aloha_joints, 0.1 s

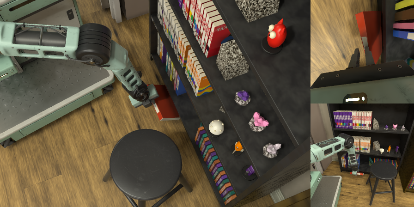R joints -56 86 4 82 -43 -4 -71, 479 363 107, 4 28 -96, 16 95 28, 17. Torso joints 238. Camera 1037 38 1610, -33 21 -92, 52 85 0
[-0.983, 1.508, 0.070, 1.431, -0.758, -0.074, -1.234, 0.15, 0.238]

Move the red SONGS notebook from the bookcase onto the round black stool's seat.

[-1.033, 1.533, -0.002, 1.425, -0.709, -0.206, -1.222, 0.19, 0.237]
